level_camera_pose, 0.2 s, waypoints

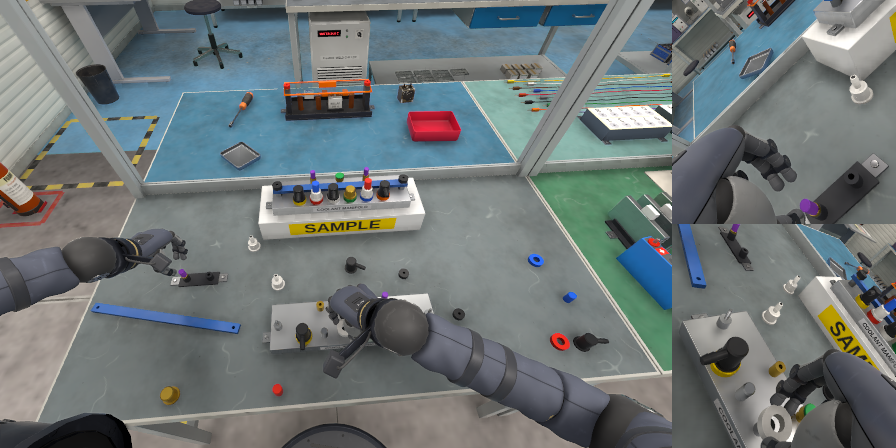R 19 617 235, 0 100 0, -57 0 82, 27, tips 15 24 125, 24 65 126, 6 66 125, -10 43 56, -22 42 51. L -371 614 379, 1 100 4, -10 4 -99, 25, tips 15 -27 124, 24 -67 125, 6 -67 125, -10 -40 66, -22 -39 59. Base. Camera 694, 0 78 63, 100 0 0
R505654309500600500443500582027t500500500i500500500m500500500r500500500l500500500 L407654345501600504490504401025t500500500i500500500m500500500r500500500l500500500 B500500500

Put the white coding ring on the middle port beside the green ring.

R505654309500600500443500582013t502519495i498490497m500491497 L408654345501600504490504401025t500501500r500500499 B500500501
